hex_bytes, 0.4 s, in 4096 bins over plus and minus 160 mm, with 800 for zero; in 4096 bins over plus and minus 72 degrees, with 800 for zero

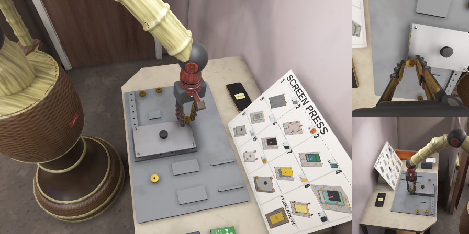R 53 716 502, 0 100 0, -93 0 -38, 32. Base. Camera 779, 1 82 58, 100 -2 0

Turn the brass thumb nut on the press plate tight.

8008008008027FA37DD74800800800
